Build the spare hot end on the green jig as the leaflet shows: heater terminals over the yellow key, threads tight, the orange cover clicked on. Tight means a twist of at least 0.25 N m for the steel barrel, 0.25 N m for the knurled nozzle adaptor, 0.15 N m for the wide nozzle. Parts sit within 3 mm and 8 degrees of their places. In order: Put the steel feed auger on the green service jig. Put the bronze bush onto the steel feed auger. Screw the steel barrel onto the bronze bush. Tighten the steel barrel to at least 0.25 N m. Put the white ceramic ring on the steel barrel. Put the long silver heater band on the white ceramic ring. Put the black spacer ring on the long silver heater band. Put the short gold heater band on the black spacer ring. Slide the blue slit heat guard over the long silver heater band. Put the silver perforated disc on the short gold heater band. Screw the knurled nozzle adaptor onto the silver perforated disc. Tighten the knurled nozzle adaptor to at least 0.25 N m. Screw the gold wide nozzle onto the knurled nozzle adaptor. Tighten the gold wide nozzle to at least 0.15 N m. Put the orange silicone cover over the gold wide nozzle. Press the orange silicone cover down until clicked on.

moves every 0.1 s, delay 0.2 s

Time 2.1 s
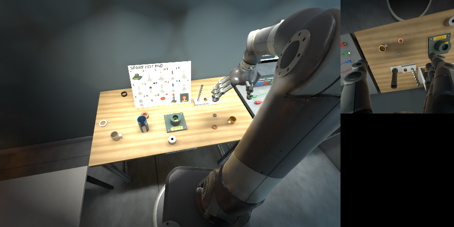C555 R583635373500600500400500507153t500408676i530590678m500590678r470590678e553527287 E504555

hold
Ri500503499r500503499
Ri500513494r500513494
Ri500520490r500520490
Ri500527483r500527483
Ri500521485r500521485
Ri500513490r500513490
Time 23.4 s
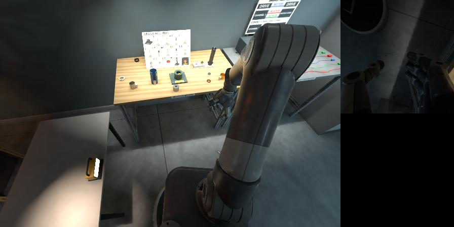C555 R582681380500600499464501593056t500455676i530533678m500533678r470533678e556542315 E504555

R545529502501521499500t500506498i500496499m500496499r500496499
R545529502501521500500t500502500i500499500m500499500r500499500
R546529502501521500500t500507499i500498500m500498500r500498500
R546529501500521499500t500502500i500502500m500502500r500502500
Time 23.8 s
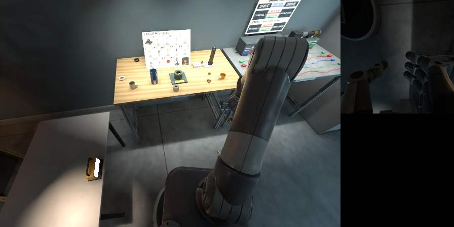C555 R602694380500600499497501600044t500463676i530529678m500530678r470530678e566552324 E504555

R545529501500521499500t500501500i500502500
R545529502501521500500
R546529502501521500500
R546529502501521499500e521538511
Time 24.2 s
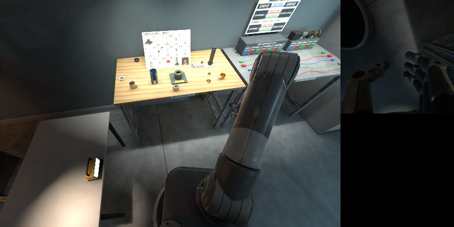C555 R620706381500600499526501597039t500467675i530529678m500529678r470529678e577566332 E504555

R543527502501520499500
R538525502501518499500
R530519501501514499500
R517511501501508499500
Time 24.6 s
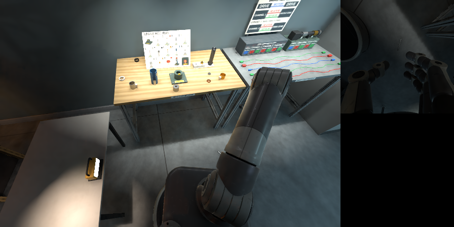C555 R640719382499600499556501583041t500467675i530530678m500531678r470531678e587584337 E504555

R508504501501504499500
R504502501501503500500
R504502501
R504503500500501500500
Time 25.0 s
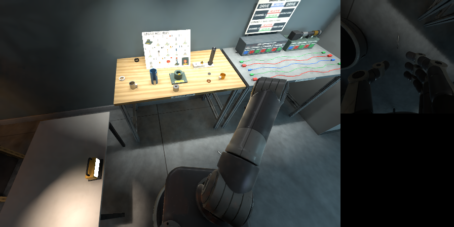C555 R652726382500600499571501571041t500467675i530530678m500531678r470531678e592593338 E504555

R502502500500501499500
hold
hold
hold
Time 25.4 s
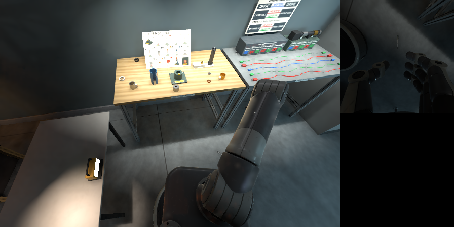C555 R654727382500600500572501569041t500467675i530530678m500531678r470531678e593594337 E504555

hold
R500501500
R500503500
R500506500e500507500
R500509500e500510500
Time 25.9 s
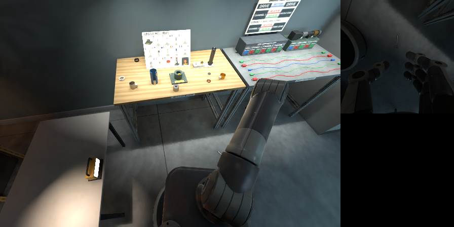C555 R654727383500600500572500569041t500467675i530530678m500531678r470531678e593594338 E504555

R500512500e500513500
R500515500e500516500
R500519499e500519500
R500520500e500521500
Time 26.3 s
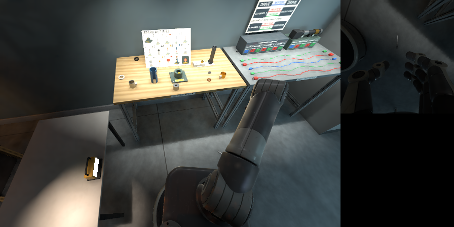C555 R654727382500600500572500569041t500467675i530530678m500531678r470531678e593595338 E504555

R500523500e501523500
R500526500e501525500
R500525500e501525501
R500523500e500523500
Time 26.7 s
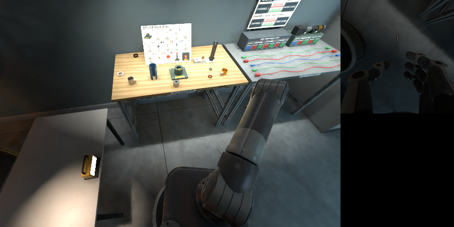C555 R654728382500600500572500569041t500467675i530530678m500531678r470531678e593595338 E504555

R500522500e500522500
R500521500e500521500
R500520500e500521500
R500520500e500521500
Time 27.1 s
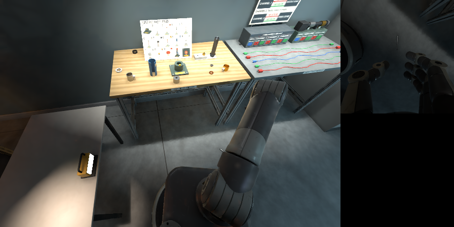C555 R654729382500600500572500569041t500467675i530530678m500531678r470531678e593597338 E504555

R500521500e500522500
R500521500e500522500
R500521500e500522500
R500522500e501522500
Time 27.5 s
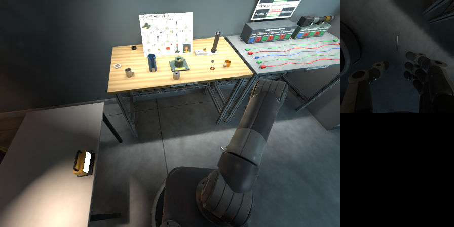C555 R654729382500600500572500569041t500467675i530530678m500531678r470531678e593595338 E504555

R500521500e501521500
R500521500e500521500
R500520500e500521500
R500521500e500522500
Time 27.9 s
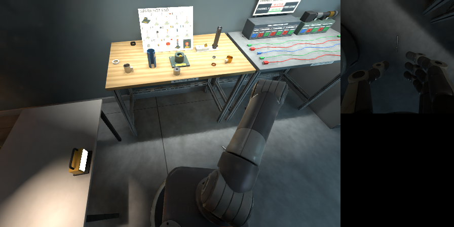C555 R654729382500600500572500569041t500467675i530530678m500531678r470531678e593595338 E504555

R500522500e500522500
R500523500e500523500
R500523500e500523500
R500522500e500522500
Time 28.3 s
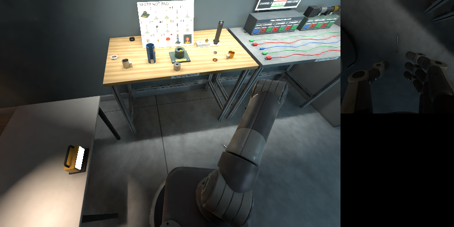C555 R654729382500600500572500569041t500467675i530530678m500531678r470531678e593595338 E504555

R500520500e500521500
R500520500e500521500
R500523500e500523500
R500523500e500523500
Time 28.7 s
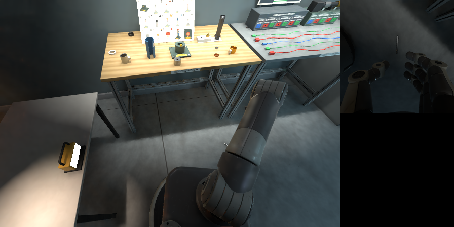C555 R654729382500600500572500569041t500467675i530530678m500531678r470531678e593595338 E504555

R500521500e500521500
R500519500e500520500
R500521500e500521500
R500521500e500521500
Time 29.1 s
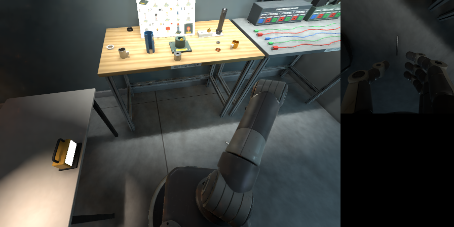C555 R654729383500600500572500569041t500467675i530530678m500531678r470531678e593596338 E504555

R500521500e500521500
R500521500e500521500
R500521500e500521500
R500521500e500521500
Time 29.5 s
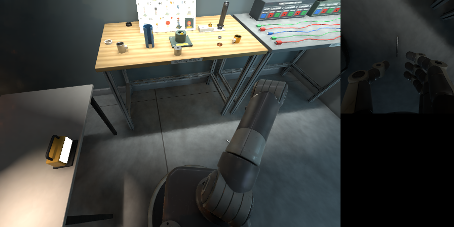C555 R654729383500600500572500569041t500467675i530530678m500531678r470531678e593596338 E504555

R500520500e500520500
R500519500e500519500
R500517500e500517500
R500514500e500515499
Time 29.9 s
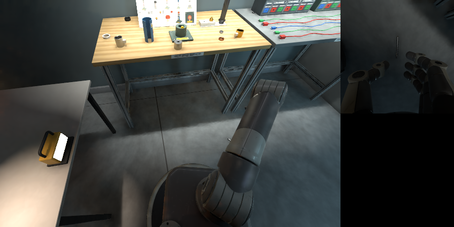C555 R654729383500600500572500569041t500467675i530530678m500531678r470531678e593596338 E504555

R500510500e499512499
R499507500e499508500
R499503500e499504501
R500502499
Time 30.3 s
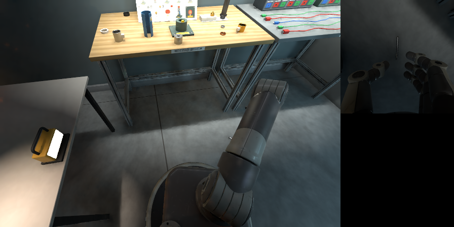C555 R654728383500600500572500569041t500467675i530530678m500531678r470531678e593595337 E504555

hold
hold
hold
R500502500
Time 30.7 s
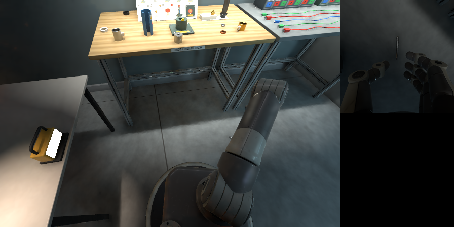C555 R654727382500600500572500569041t500467675i530530678m500531678r470531678e593594338 E504555

R500505500e501505500
R500510500e501510500
R500514500e500515500
R500519500e500519500
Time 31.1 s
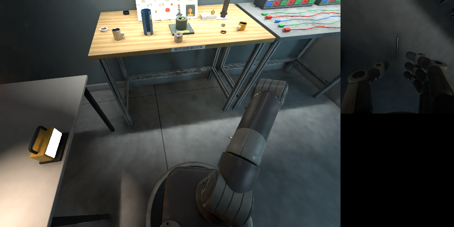C555 R654728382500600500572500569041t500467675i530530678m500531678r470531678e593594338 E504555

R500523500e501522500
R500525500e501524500
R500524500e501524500
R500521501e500522500
